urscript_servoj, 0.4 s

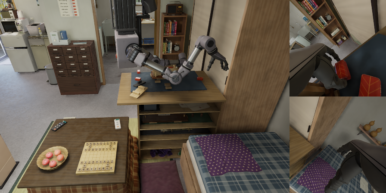R joints 58 26 95 27 -115 2, 593 -425 391, 0 0 -100, 100 0 0, 96, tips 15 -12 123, 26 105 124, 5 106 125, -16 106 122, -40 102 103. L joints 44 -1 45 -37 -83 82, 643 367 44, 0 0 -100, -19 -98 0, 36, tips 14 -9 125, 23 -78 125, 5 -43 67, -12 -41 59, -27 -38 54. Torso joints 782. Base. Camera -118 -1537 914, 15 84 -52, 98 -18 -1
servoj([1.0049, 0.4584, 1.6558, 0.4744, -2.0058, 0.0415]) # right
rq_move(0) # right
set_thumb([0.015, -0.012, 0.123]) # right
set_index([0.026, 0.105, 0.124]) # right
set_middle([0.005, 0.106, 0.125]) # right
set_ring([-0.016, 0.106, 0.122]) # right
set_little([-0.040, 0.102, 0.103]) # right
servoj([0.7637, -0.0111, 0.7902, -0.6503, -1.4484, 1.4311]) # left
rq_move(158) # left
set_thumb([0.014, -0.009, 0.125]) # left
set_index([0.023, -0.078, 0.125]) # left
set_middle([0.005, -0.043, 0.067]) # left
set_ring([-0.012, -0.041, 0.059]) # left
set_little([-0.027, -0.038, 0.054]) # left
set_torso([0.782])
set_base([0.000, 0.000, 0.0000])

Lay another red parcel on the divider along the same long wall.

servoj([0.7203, 0.0200, 1.0415, -0.5643, -1.4650, 1.0920]) # left
rq_move(200) # left
set_thumb([0.016, -0.014, 0.125]) # left
set_index([0.022, -0.073, 0.125]) # left
set_ring([-0.011, -0.041, 0.059]) # left
set_base([0.000, 0.000, 0.0001])
